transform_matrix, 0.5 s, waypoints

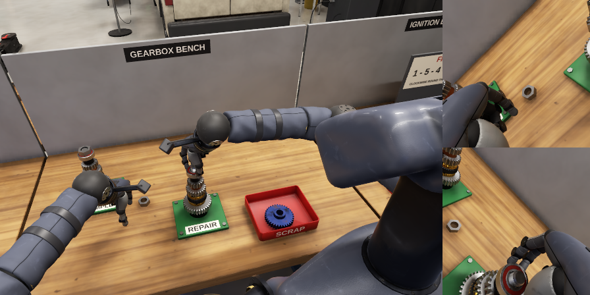R 551 107 1020, 1 0 -100, 100 9 1, 37, tips 11 21 124, 26 72 125, 5 74 125, -10 43 56, -22 42 51. L 556 305 935, 0 0 -100, -96 29 0, 38, tips 15 -10 125, 15 -83 126, 6 -44 74, -10 -40 66, -22 -39 60. Camera -64 255 1572, 75 -28 -61, -37 -93 -2
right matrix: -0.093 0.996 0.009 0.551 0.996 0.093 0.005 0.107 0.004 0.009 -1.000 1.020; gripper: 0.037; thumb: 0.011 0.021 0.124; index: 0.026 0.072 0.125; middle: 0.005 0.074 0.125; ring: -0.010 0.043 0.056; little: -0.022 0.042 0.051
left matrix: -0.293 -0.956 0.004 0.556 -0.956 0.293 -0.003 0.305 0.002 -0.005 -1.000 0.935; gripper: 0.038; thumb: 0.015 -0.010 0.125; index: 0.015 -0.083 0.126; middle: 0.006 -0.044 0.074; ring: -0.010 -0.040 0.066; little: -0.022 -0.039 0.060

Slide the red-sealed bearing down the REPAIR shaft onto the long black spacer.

right matrix: -0.084 0.996 -0.002 0.552 0.996 0.084 -0.004 0.106 -0.004 -0.003 -1.000 1.010; gripper: 0.022; thumb: 0.024 0.062 0.107; index: 0.021 0.051 0.119; middle: 0.006 0.053 0.117
left matrix: -0.292 -0.957 -0.001 0.558 -0.957 0.292 -0.006 0.306 0.006 -0.001 -1.000 0.933; gripper: 0.039; index: 0.015 -0.084 0.126; ring: -0.010 -0.041 0.065; little: -0.021 -0.039 0.059
